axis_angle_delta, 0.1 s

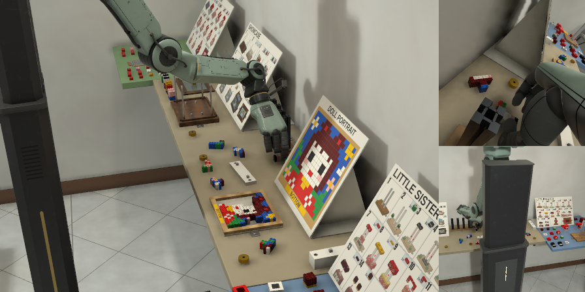R 605 25 26, 13 -3 -99, -5 -100 2, 14, tips 22 33 129, 23 79 130, 8 52 89, -13 48 79. Base. Camera -58 -1732 940, 23 87 -43, 96 -28 -5

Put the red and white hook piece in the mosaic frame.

position: 0.0 0.0 -1.0; rotation: 0.04 -0.02 -1.00 0.7; gripper: 1.1; thumb: 0.0 0.2 0.0; index: 0.0 -0.3 0.0; middle: 0.0 0.0 0.0; ring: 0.0 0.0 0.0
base: 0.0 0.0 0.0
